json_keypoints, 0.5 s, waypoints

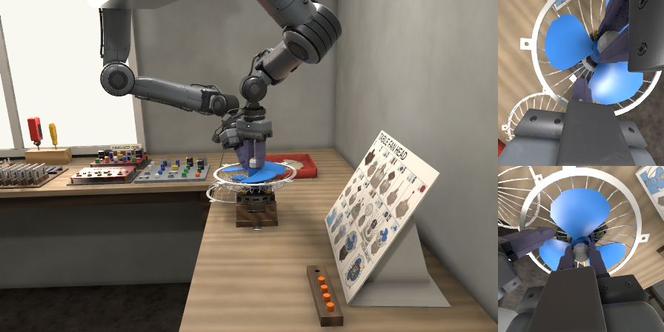R 287 -36 177, 0 1 -100, 29 -96 -1, 30. L 304 39 144, 7 -49 -87, -99 -14 0, 0. Base. Camera -293 -1018 473, 48 84 -26, 86 -50 -4
{"right": {"points": [287.2, -36.7, 297.5, 279.5, -12.1, 177.6, 294.2, -59.9, 177.3]}, "left": {"points": [296.0, 98.0, 247.7, 294.1, 37.4, 143.6, 313.9, 40.1, 143.6]}, "base": [0.0, 0.0, 0.000]}

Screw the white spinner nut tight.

{"right": {"points": [287.0, -36.5, 296.5, 283.5, -6.4, 176.5, 289.5, -67.1, 176.6]}, "left": {"points": [295.5, 97.6, 247.6, 293.6, 37.0, 143.5, 313.4, 39.7, 143.5]}}
